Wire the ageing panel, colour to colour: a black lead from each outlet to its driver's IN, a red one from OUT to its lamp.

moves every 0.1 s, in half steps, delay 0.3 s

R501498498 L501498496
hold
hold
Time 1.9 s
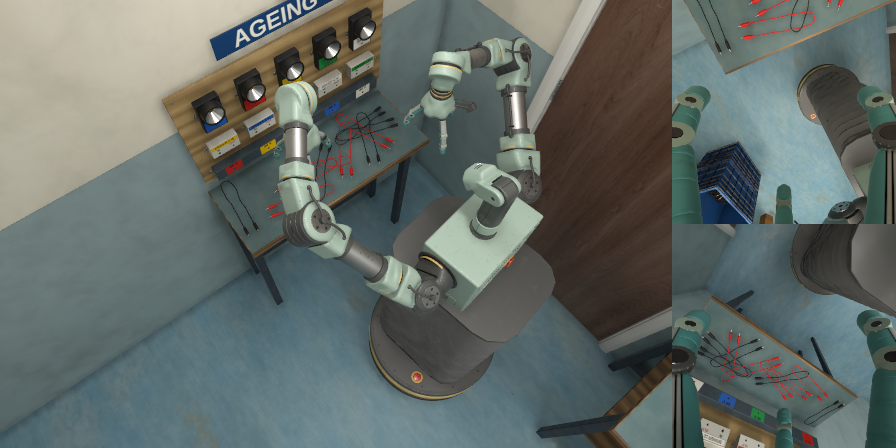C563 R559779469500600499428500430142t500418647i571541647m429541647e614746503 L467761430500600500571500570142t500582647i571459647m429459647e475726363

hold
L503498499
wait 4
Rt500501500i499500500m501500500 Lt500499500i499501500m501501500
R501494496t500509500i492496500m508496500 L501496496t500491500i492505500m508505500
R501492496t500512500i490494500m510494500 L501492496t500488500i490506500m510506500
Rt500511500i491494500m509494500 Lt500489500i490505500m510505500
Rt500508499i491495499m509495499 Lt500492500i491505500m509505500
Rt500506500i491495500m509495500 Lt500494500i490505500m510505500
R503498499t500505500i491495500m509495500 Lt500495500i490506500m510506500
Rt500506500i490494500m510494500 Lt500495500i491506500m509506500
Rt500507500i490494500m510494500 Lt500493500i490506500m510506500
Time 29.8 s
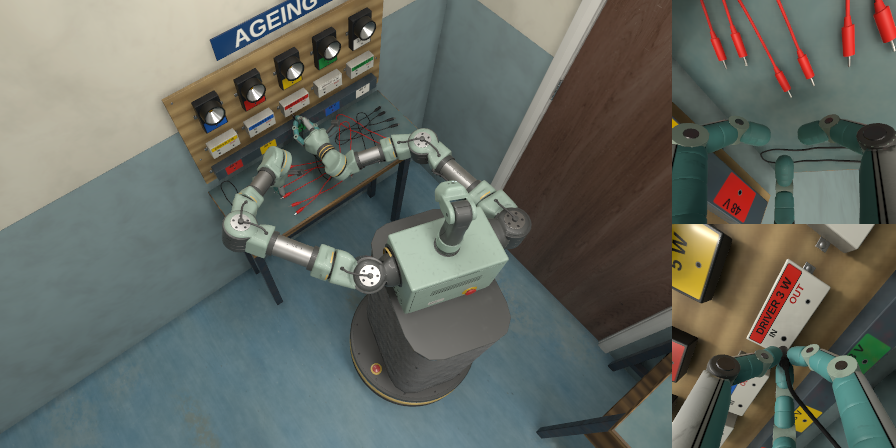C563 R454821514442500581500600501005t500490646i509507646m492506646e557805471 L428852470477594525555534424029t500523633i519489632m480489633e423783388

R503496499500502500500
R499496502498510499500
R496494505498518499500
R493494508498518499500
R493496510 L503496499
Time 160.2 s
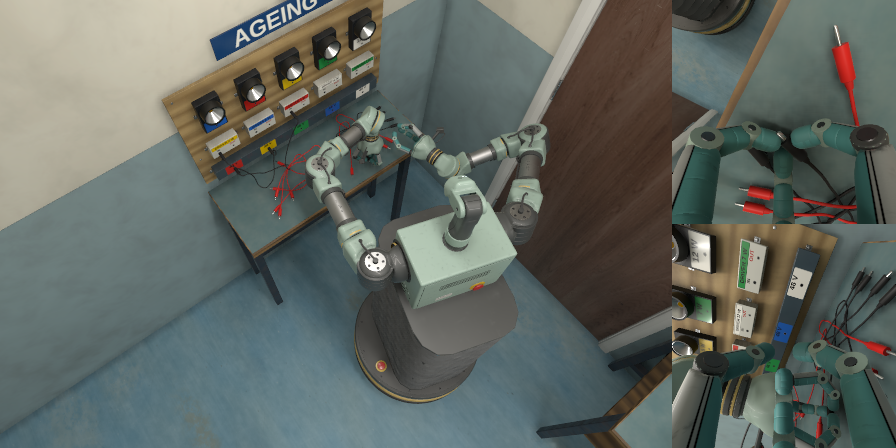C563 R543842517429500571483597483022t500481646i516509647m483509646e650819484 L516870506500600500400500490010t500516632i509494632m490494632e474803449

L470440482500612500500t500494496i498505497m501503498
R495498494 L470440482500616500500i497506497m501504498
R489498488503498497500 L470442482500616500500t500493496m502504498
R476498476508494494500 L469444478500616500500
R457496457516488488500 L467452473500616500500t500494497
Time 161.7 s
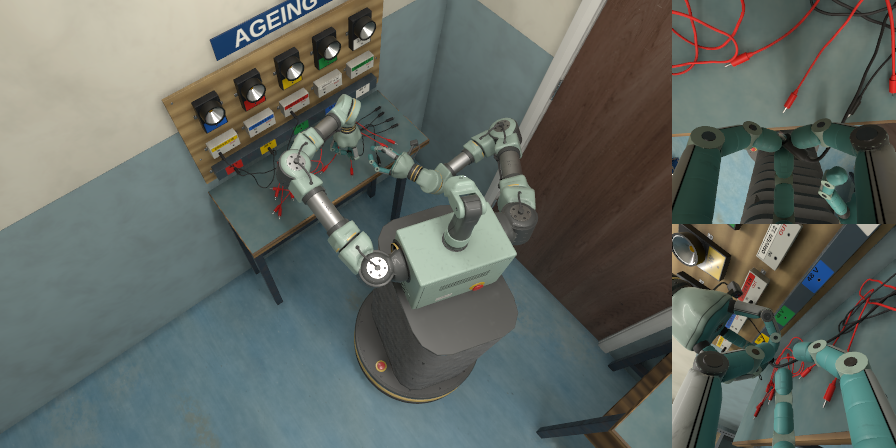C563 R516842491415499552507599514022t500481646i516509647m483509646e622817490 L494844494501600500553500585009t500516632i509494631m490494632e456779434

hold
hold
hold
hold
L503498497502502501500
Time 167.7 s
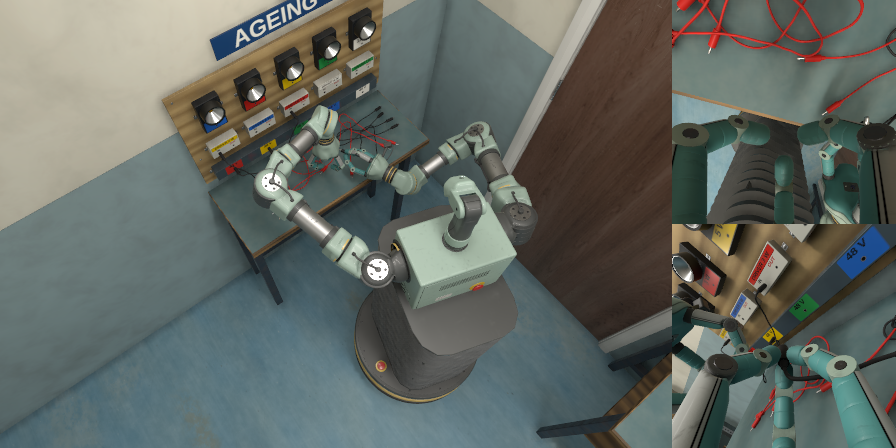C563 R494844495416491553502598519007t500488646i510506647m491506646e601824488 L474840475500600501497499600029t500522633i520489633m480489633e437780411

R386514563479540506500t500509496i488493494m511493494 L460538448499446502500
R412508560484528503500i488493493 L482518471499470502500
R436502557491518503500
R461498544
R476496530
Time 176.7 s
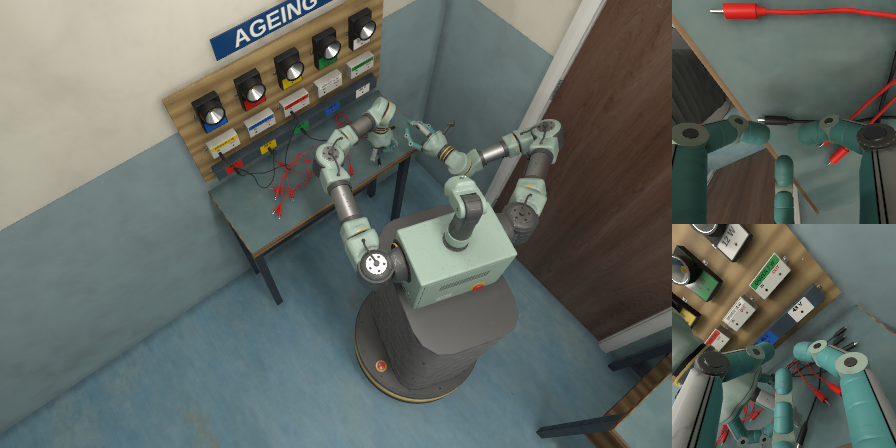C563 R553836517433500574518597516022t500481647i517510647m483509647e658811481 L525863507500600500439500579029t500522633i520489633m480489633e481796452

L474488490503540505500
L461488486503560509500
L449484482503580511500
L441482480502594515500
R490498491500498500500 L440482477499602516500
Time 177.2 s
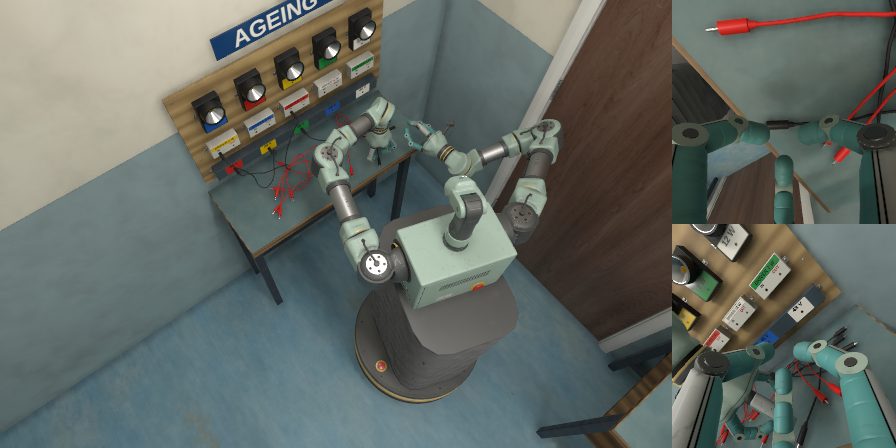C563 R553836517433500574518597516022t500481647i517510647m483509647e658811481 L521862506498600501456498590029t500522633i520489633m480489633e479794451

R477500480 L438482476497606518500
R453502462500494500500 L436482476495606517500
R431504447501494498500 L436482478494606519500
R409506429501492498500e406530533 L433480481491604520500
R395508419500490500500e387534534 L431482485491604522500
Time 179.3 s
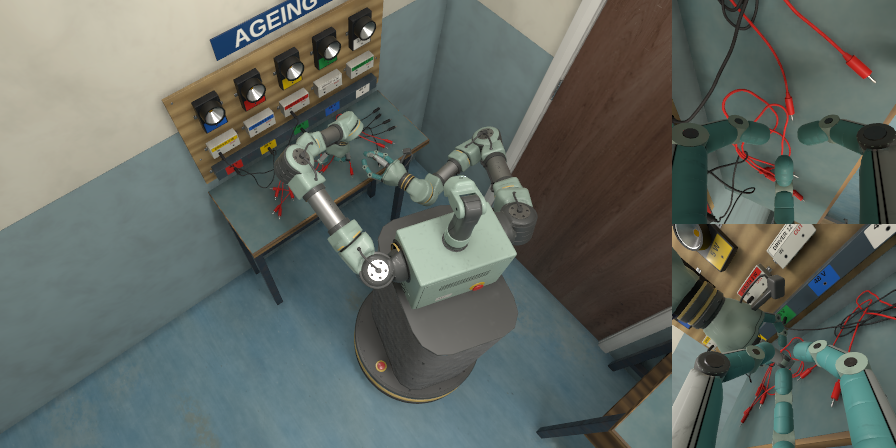C563 R514840487423500564516597518022t500481647i517510647m483509647e615827488 L479852496470594517591533475029t500522633i520489633m480489633e459771432

R503498497 L503498499
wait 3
B500500499
B503499491
B509499477
B516497460
R503500505 B521496446
L503500503 B525495434
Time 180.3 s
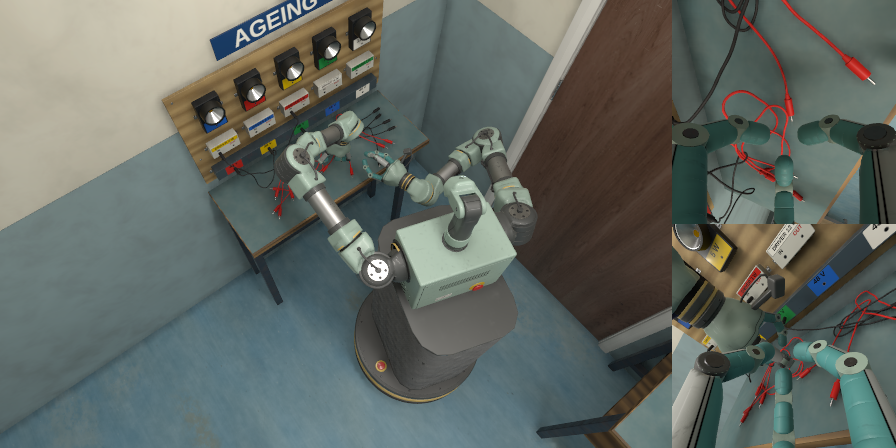C563 R515840488424500565516597518022t500481647i517510647m483509647e618827488 L481852498471594518591533474029t500522633i520489633m480489633e460771437

B528495427
L504494495 B529494425
B528494427
B525494433
B521496444
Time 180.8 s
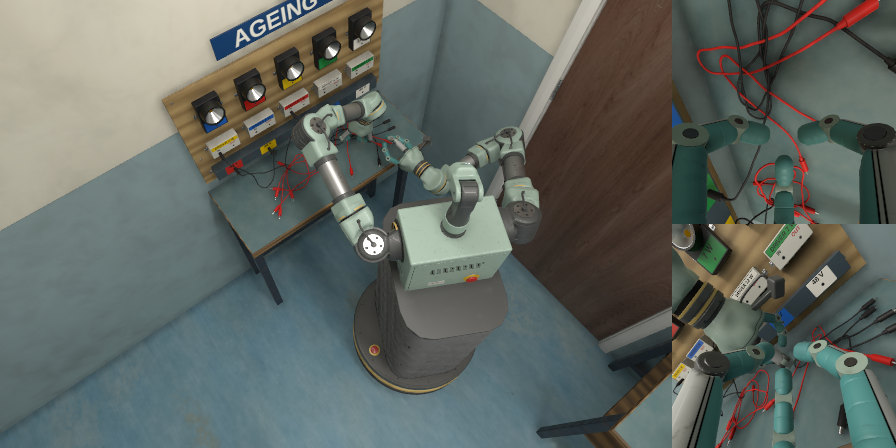C563 R540840509439501580520597514022t500481647i517510647m483509647e642827487 L508852526475594523583533456029t500522633i520489633m480489633e476771472

B516497458
B510498474
hold
hold
hold
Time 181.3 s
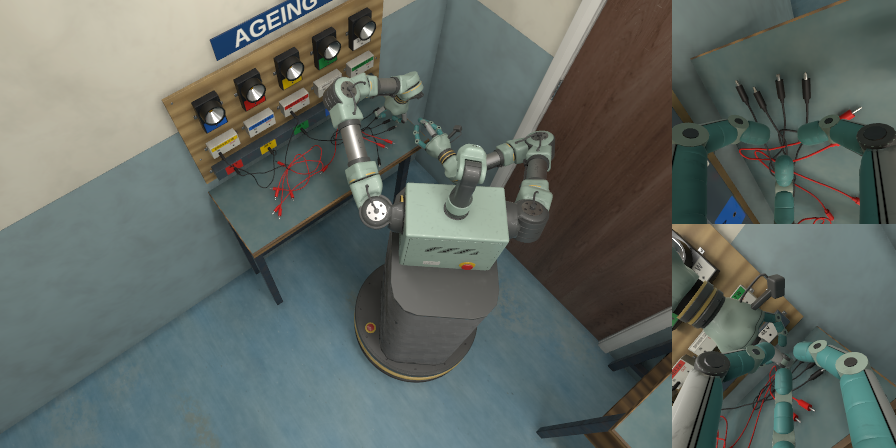C563 R567840523456500590522597510022t500481647i517510647m483509647e660827482 L539852546480594527573533440029t500522633i520489633m480489633e495770496

hold
hold
hold
hold
hold
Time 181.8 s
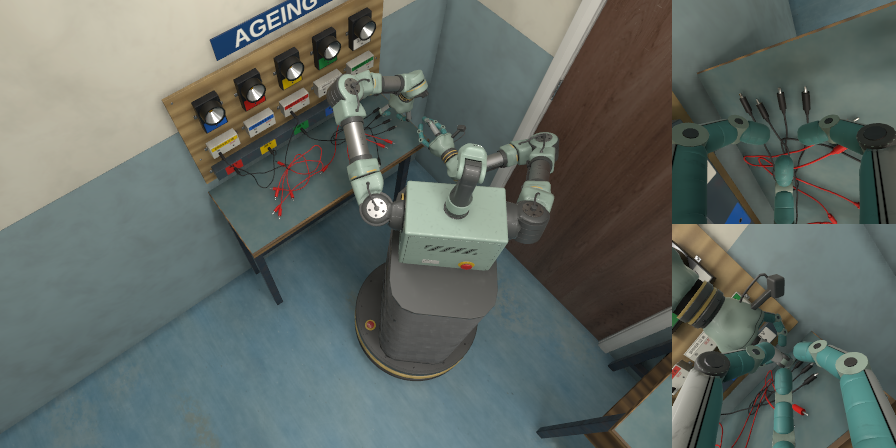C563 R567840523457500590522597510022t500481647i517510647m483509647e660827482 L540852546480594528572533439029t500522633i520489633m480489633e495771496

hold
hold
hold
L496504507498500499500
L490512518496502499500
L481526534493504496500
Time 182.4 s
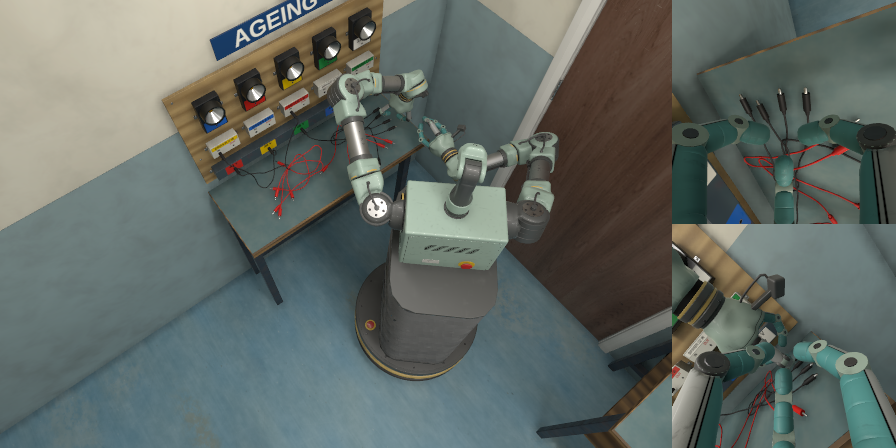C563 R567840523457500590522597510022t500481647i517510647m483509647e660827482 L540852546480594528572533439029t500522633i520489633m480489633e495771497

L474536549491506495500
L469544559489506494500
L468546563487506494500
L468546563488506492500
L470544562490506493500
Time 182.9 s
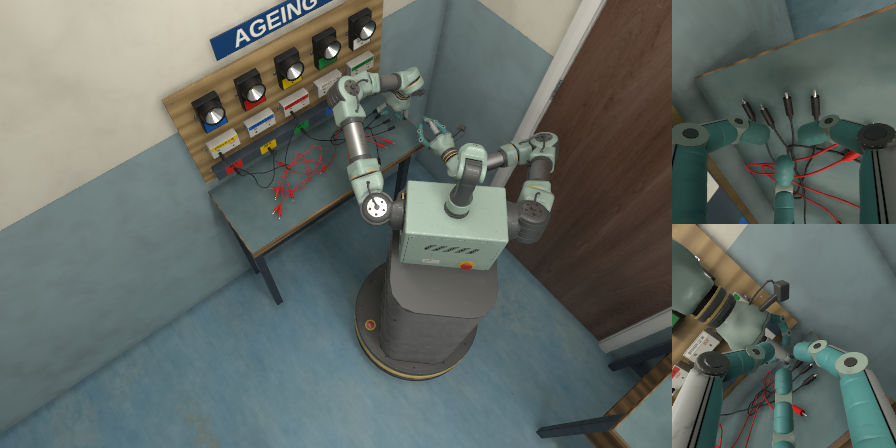C563 R568840523457500590522597510022t500481647i517510647m483509647e660827482 L538856551482595525572530437029t500522633i520489633m480489633e494775498

L471544558492506493500
L474542550493504496500
L477540539495502496500
L483536526
L489528515
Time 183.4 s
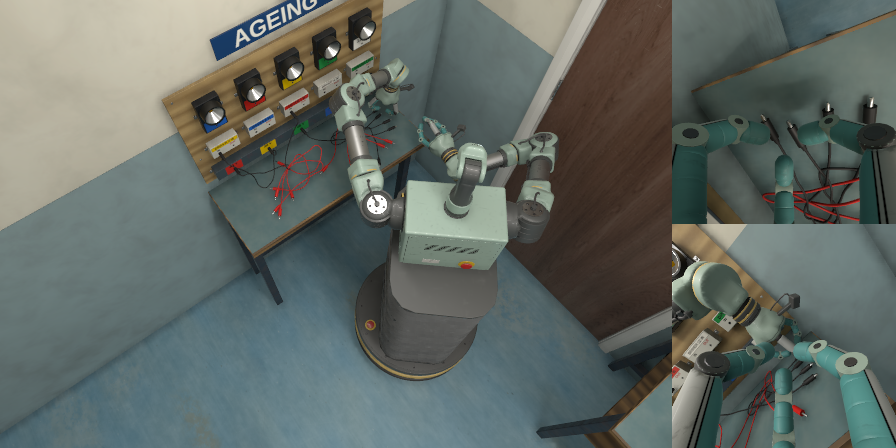C563 R567840523457500590522597510022t500481647i517510647m483509647e660827482 L531866565488598516570520432029t500522633i520489633m480489633e496787502

L491518508
L492508500
L492502493t500496500i496502500m504502500
L492502491t500495500
Li495503500m505502500
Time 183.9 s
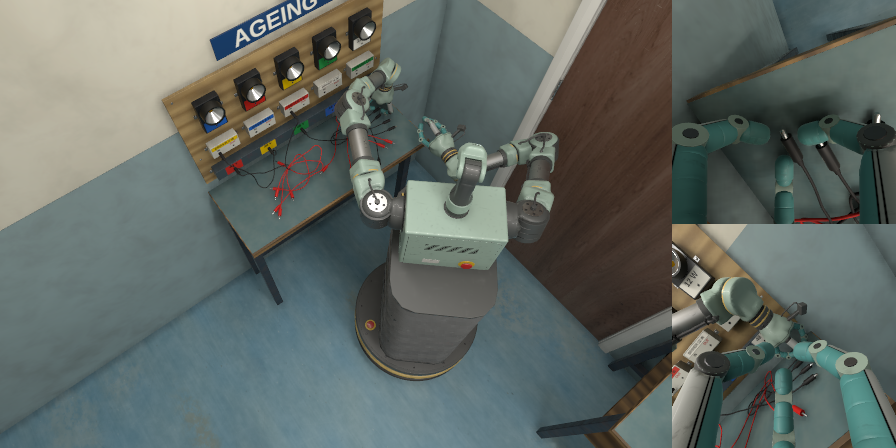C563 R567840523457500590522597510022t500481647i517510647m483509647e660827482 L527875571490599514570517431029t500522633i520489633m480489633e500795503

L497502495t500496500i495503500m505503500
L499502496t500497500i495503500m504503500
Lt500497500i495503500m505503500
Lt500502500i495503499m505503499
Lt500501500i499500499m501501499
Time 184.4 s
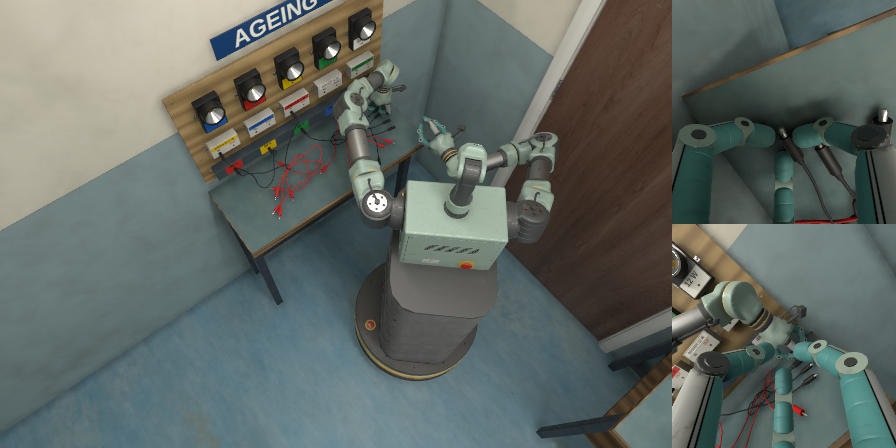C563 R567840523457500590522597510022t500481647i517510647m483509647e660827482 L526875571490598514570517431018t500517633i515492633m485491633e498795503

L501502496t500498499i497501498m502503498
Lt500495498i496503496m503503496
Li494504495m506505495
Lt500495498
R499498497 Li495505497m504504497
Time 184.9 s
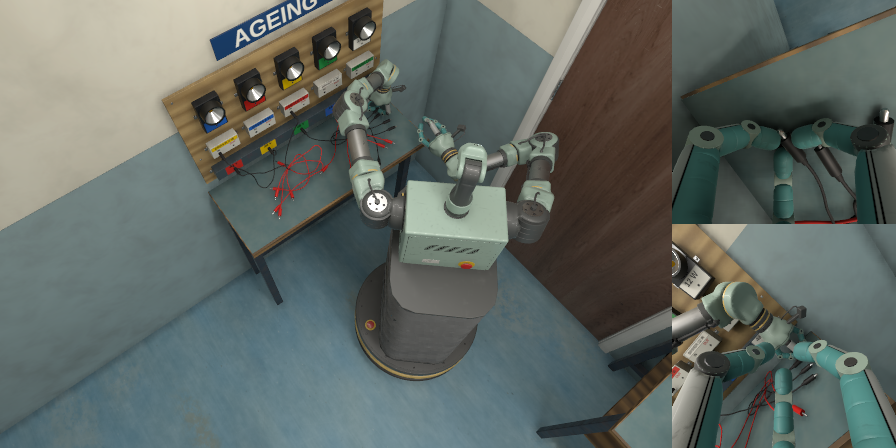C563 R567840523457500590522597510022t500481647i517510647m483509647e660827482 L526876570490598514570517431011t500516632i510493632m489493633e498796503

R490498497500498500500 L502492494i497505498m503504498
R477498495500496500500 L506482489
R453496489500492500500 L512464476500496500500
R431496485500488500500 L516444463501488498500
R408496479500482500500 L518420443500468494500
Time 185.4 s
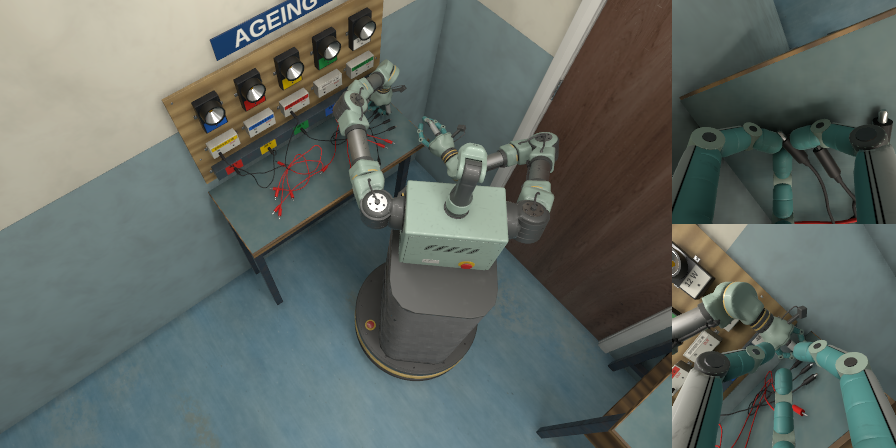C563 R567840523456500590522597510022t500481647i517510647m483509647e659827482 L526875570490598514570517431008t500515632i508494631m491493631e498795503

R395496480500480500500e422488528 L516404428499448489500t500494496i498505497m502505497
R395496480502480501500 L512392416497422484500
R405498481500482500500 L501390410495404482500
R430498484500486500500 L487398408493390481500
R453496489500490500500 L476414409493384483500
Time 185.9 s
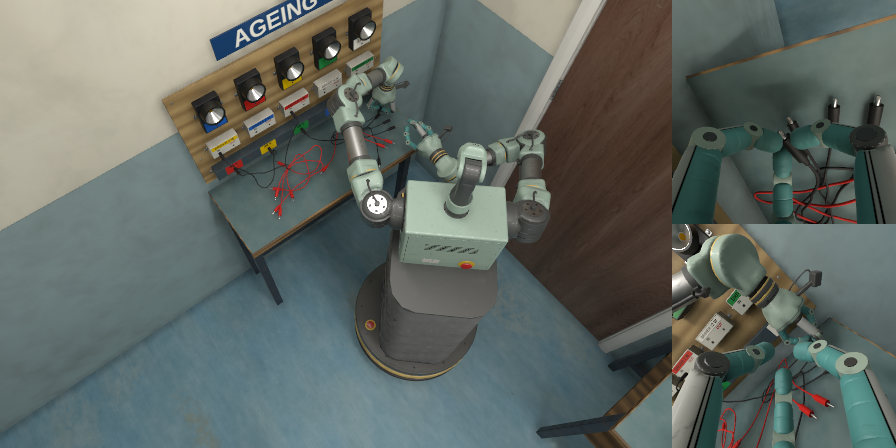C563 R549840520447500585521597512022t500481647i517510647m483509647e645827487 L530862560491599512583514446008t500515632i508494631m491493632e491782499

R477496493 L474438410492390487500t500495497m501505498
L474460414491402489500
R499498497 L483478428492426493500
L492486445493448496500
L498492468496472499500
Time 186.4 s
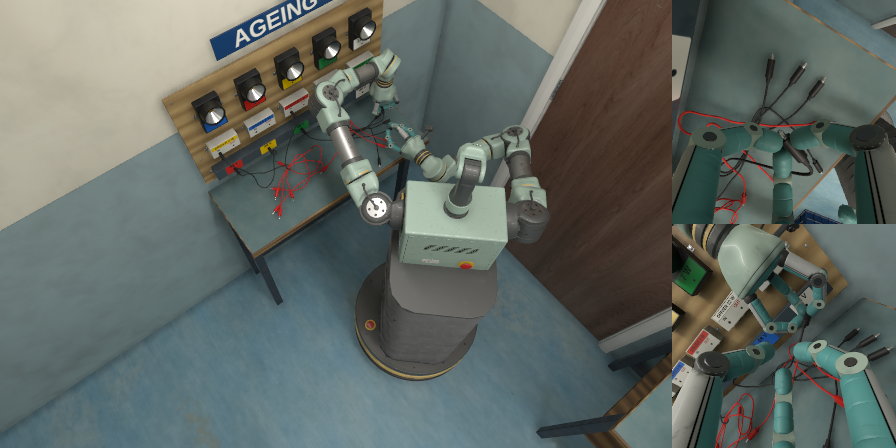C563 R536840517440500580520597514022t500481647i517510647m483509647e638827489 L526843541498600504598501521008t500515632i508495631m491493632e476772490

hold
Li499505498m500506498
hold
hold
hold
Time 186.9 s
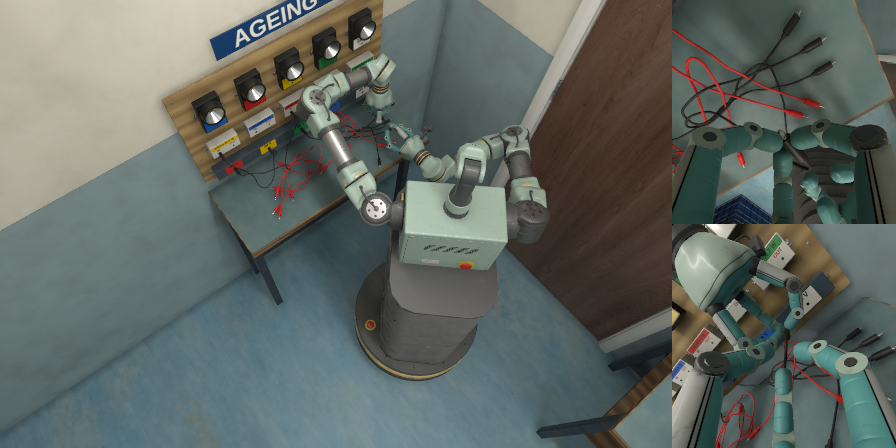C563 R536840517440500580520597514022t500481647i517510647m483509647e637827489 L524841532500600500587500549008t500515632i508495631m491494632e471772487

B499499504
B496497516
B491494534
B487491552
B484488564
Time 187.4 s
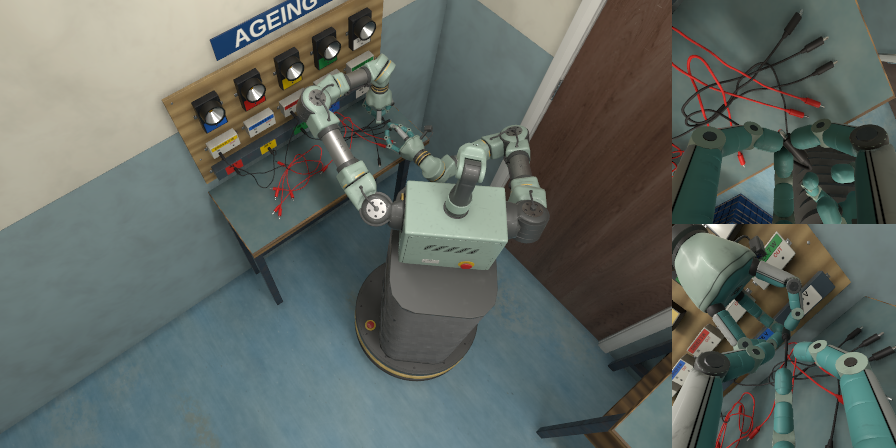C563 R536840517440500580519597514022t500481647i517510647m483509647e637827489 L523842532500600500587500550008t500516632i509495631m491494632e471772487

Lt500494496 B482487571
B482487571
B484488566
B486490556
B490493541
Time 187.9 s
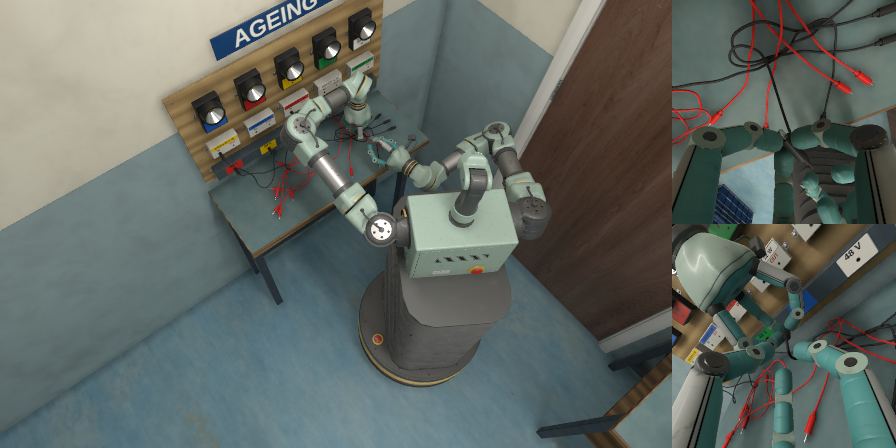C563 R515840498423500564516597518022t500481647i517510647m483509647e620827493 L500841510500600500573500568008t500516632i509495631m491494632e459772453

B494496523
L503498499
hold
hold
R503496497
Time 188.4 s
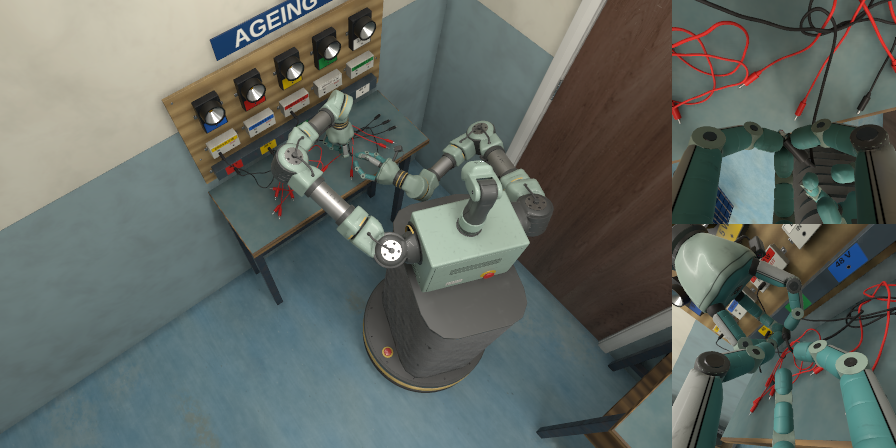C563 R506840486416500554513597520022t500481647i517510647m483509647e611827494 L489841496500600500564500577008t500516632i509495631m490494632e456772435

hold
hold
hold
hold
hold
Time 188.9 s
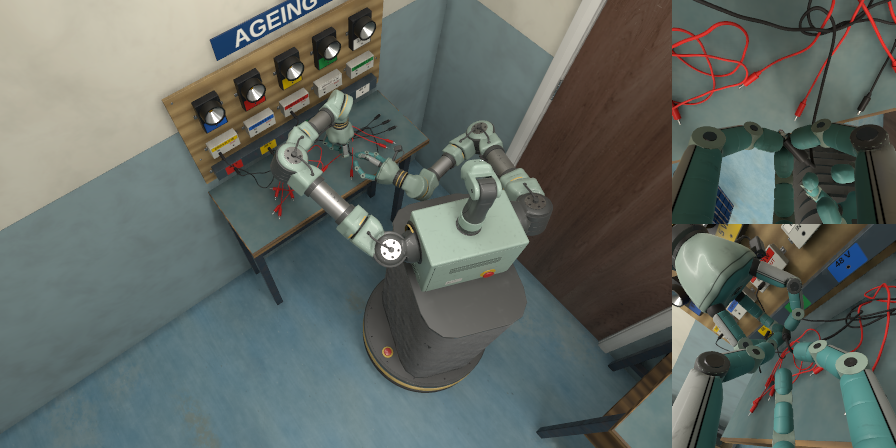C563 R506840486416500554513597520022t500481647i517510647m483509647e611827494 L490841496500600500564500576008t500516632i509495631m490494632e455772435

hold
hold
hold
hold
hold
hold
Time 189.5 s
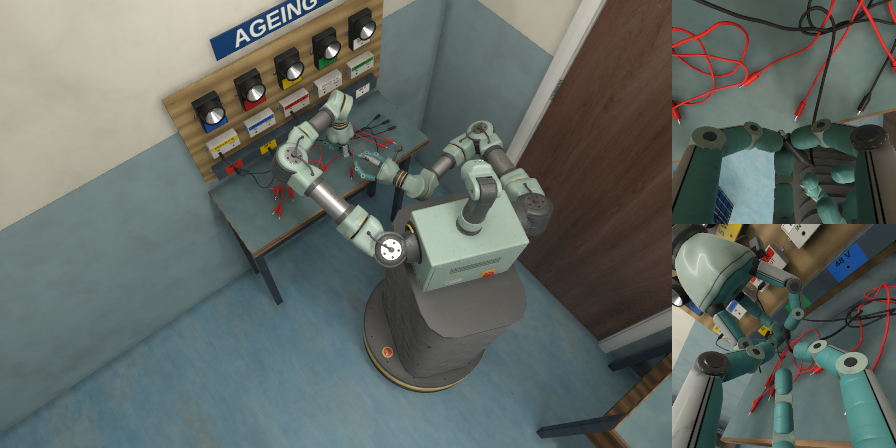C563 R506840486416500554513597520022t500481647i517510647m483509647e611827494 L490842496500600500564500576008t500516632i509495631m490494632e456772435

hold
hold
hold
hold
hold
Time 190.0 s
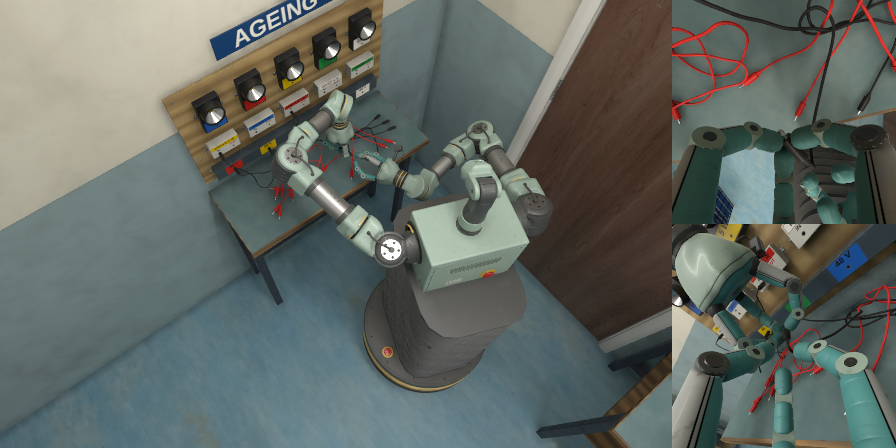C563 R506840486416500554513597520022t500481647i517510647m483509647e611827494 L490842496500600500564500576008t500516632i509495631m490494632e456772435

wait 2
R516496503t500498500i502501500m498501500 L501500496500492500500
R531496510 L498502493500484500500
R554498529497496495500 L495508490500468500500
R568502551493492487500 L492512487500454500500
R569506580486484477500 L490516484500446500500
R560512603481476467500e605342518 L488516484500442500500
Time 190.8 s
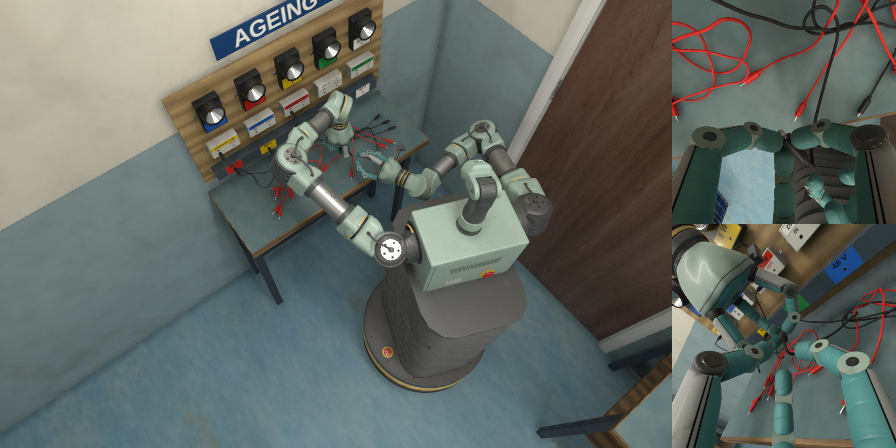C563 R510840488416501554514597520026t500479647i518511647m482510647e615825495 L489842495500600500558500581008t500516632i509495631m490494632e455773434

R549512616478472462500e586328506 L490516484500446500500
R543512618477472459500e561344494 L488514486500448500500
R537512614475472459500e538378487 L490514486500452500500
R536512612475472461500e511408487 L492512487502454501500
R534512611477472461500 L492512487502456501500
